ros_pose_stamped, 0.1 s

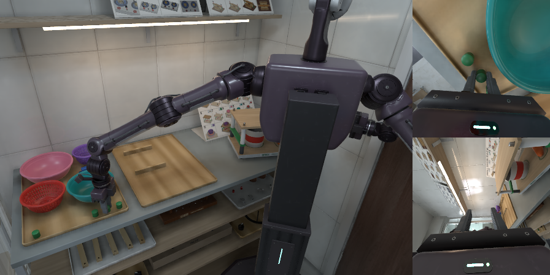R 329 -173 315, 26 97 2, 2 2 -100, 44. L -181 703 22, 0 0 -100, 99 14 0, 23. Base. Camera -909 110 823, 85 21 -48, 26 -97 2
right_pose: {position: {x: 0.3294, y: -0.1729, z: 0.3146}, orientation: {x: -0.694, y: 0.084, z: -0.100, w: 0.708}}
right_gripper: {position: 0.0440}
left_pose: {position: {x: -0.1813, y: 0.7030, z: 0.0223}, orientation: {x: 0.654, y: 0.757, z: -0.001, w: 0.002}}
left_gripper: {position: 0.0230}
base: {forward: 0.0000, left: 0.0000, turn_left: 0.000}

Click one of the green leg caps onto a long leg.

right_pose: {position: {x: 0.3298, y: -0.1726, z: 0.3145}, orientation: {x: -0.694, y: 0.085, z: -0.099, w: 0.708}}
left_pose: {position: {x: -0.1786, y: 0.7013, z: 0.0431}, orientation: {x: 0.654, y: 0.757, z: -0.001, w: 0.002}}
left_gripper: {position: 0.0000}
base: {forward: -0.0001, left: 0.0000, turn_left: 0.000}
